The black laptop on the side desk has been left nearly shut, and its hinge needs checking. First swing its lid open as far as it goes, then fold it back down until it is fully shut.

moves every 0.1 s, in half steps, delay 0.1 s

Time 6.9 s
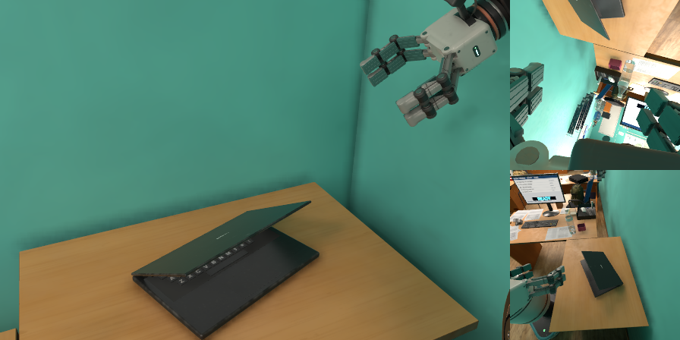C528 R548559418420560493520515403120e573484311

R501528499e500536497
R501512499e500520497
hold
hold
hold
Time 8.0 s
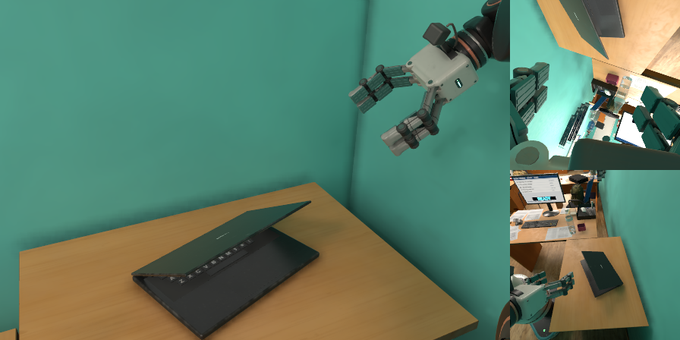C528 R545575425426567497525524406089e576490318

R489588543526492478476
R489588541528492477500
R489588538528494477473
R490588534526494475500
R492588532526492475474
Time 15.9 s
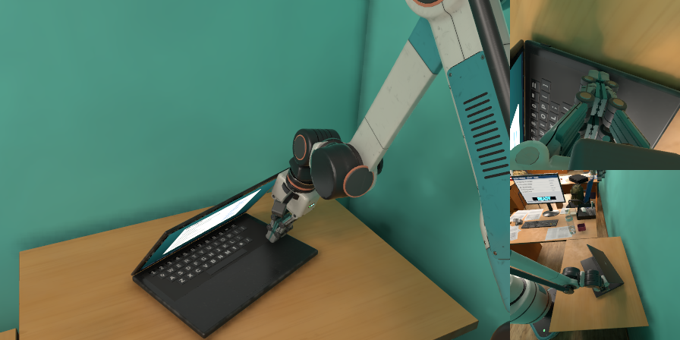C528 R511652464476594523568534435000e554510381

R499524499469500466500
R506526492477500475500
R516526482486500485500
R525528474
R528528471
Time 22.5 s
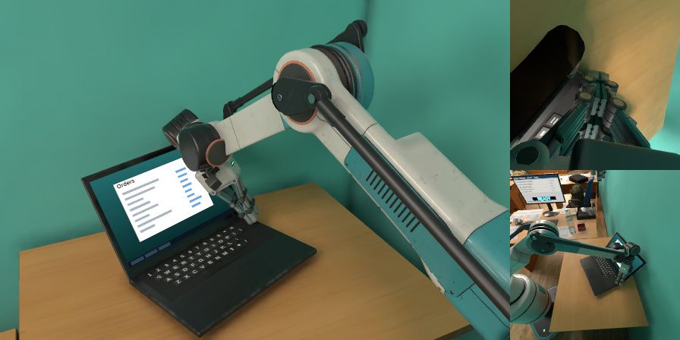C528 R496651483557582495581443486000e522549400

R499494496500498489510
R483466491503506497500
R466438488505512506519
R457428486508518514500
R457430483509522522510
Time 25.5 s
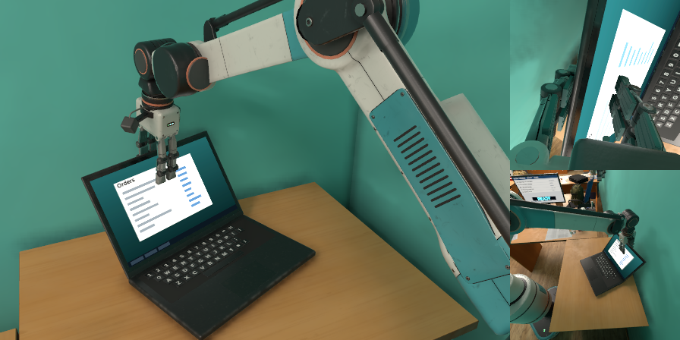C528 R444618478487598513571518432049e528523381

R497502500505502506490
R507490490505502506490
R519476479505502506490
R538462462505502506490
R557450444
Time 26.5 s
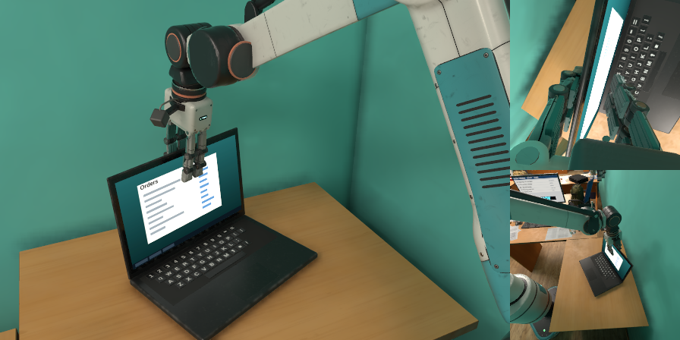C528 R465608458485598515571521432038e544504364

R563510438518500519508
R563518438519500520500
R566524433518500519520
R572528427511500512500
R575534425505500506512
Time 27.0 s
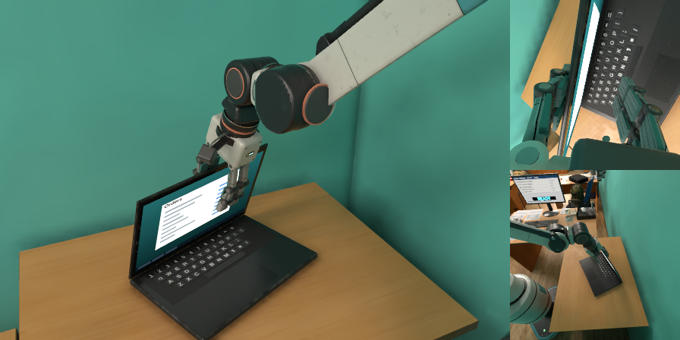C528 R482613442470591529565542437060e560494346

R570546429501502499500
R569556433496502496509
R564568440493500493500
R560576444489500488500
R548582455485500484500
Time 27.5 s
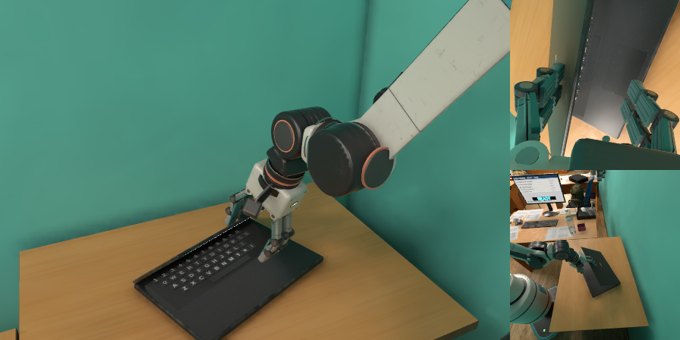C528 R499628425471591528566541437082e565492340

R538586464481500480500
R525578477479500478500
R515564486479500478500
R509548492485500484500
R504536496490500490500
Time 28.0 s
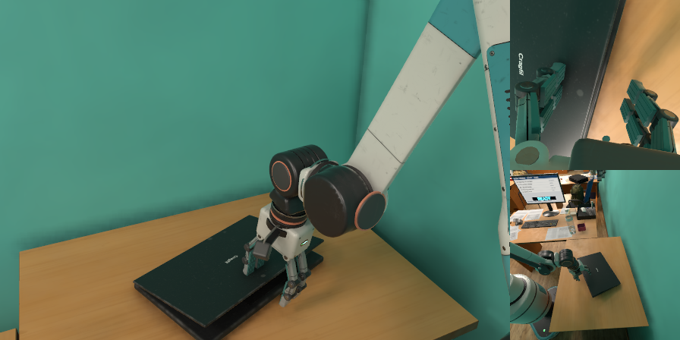C528 R507648418486598514570520432081e554497355

R503526497493500493500
R501520499
R501518499
R501518499
R501516499
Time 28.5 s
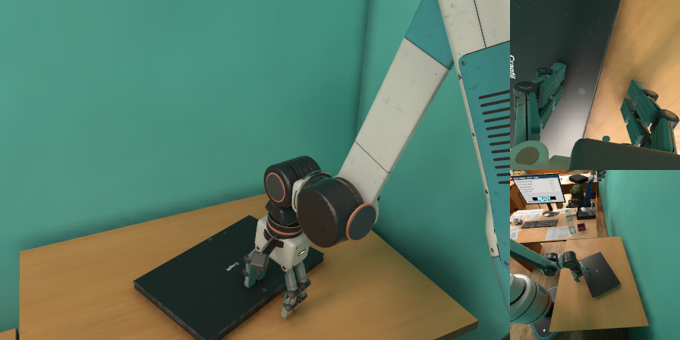C528 R507653418488599512571517431083e549501362

R503518497
R503518497
hold
R504514496495500494505
hold
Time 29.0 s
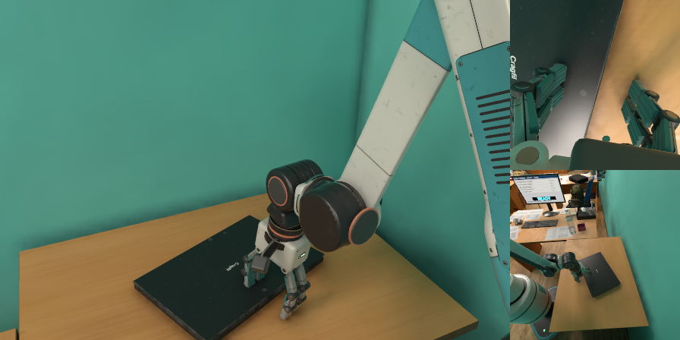C528 R506654418486598513571519432084e549502362

hold
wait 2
R506498495493500493510
R507478493493500493513
R507452493497500497500
R507428493501500501522
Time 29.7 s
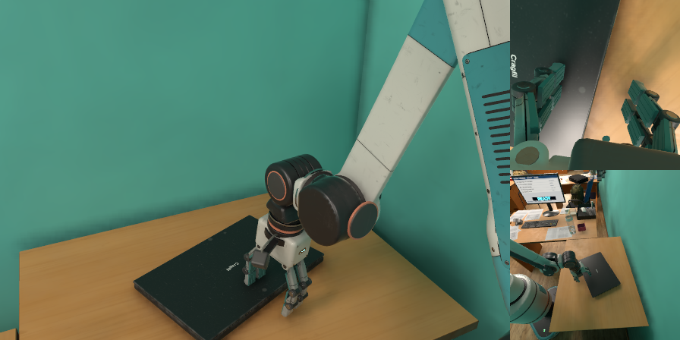C528 R507651417488599512571517431093e550500360

R512418489507500507500
R510416488511500512509
R512414486514500515500
R512414489517500515507
R512426489515500513500
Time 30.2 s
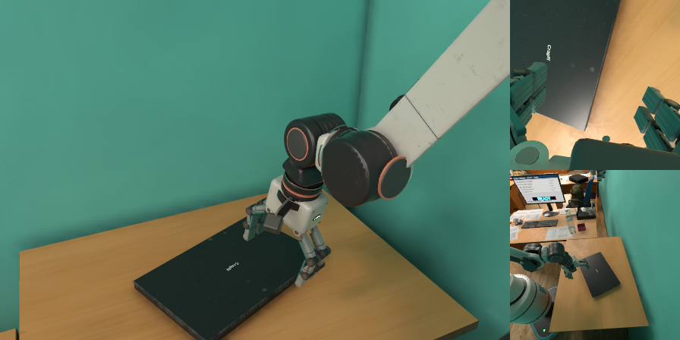C528 R510628415480596520569528433117e567491337

R509442492511500512500
R504468496507500507500
R503488500
hold
hold
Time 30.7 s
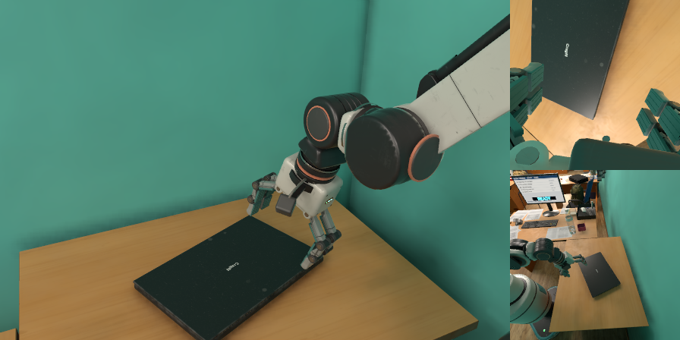C528 R511618414474593526567537436120e578490321

R503498497
hold
hold
hold
hold
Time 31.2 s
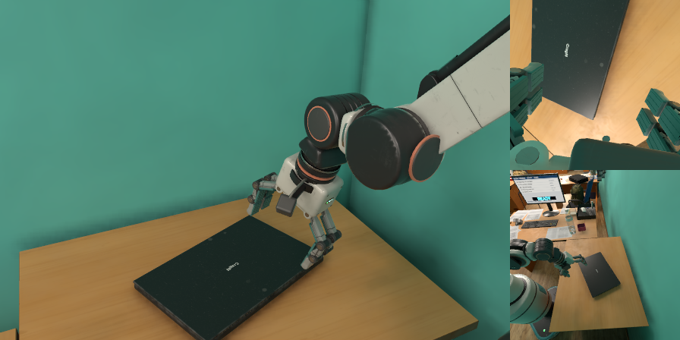C528 R511619413473593526567537436120e578490321

hold
hold
hold
hold
hold
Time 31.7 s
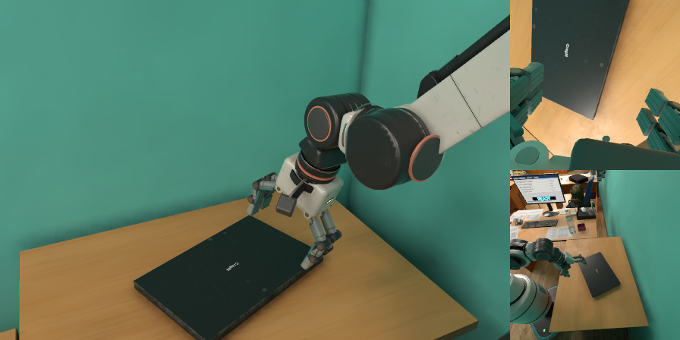C528 R511619413473593526567537436120e578490321

done
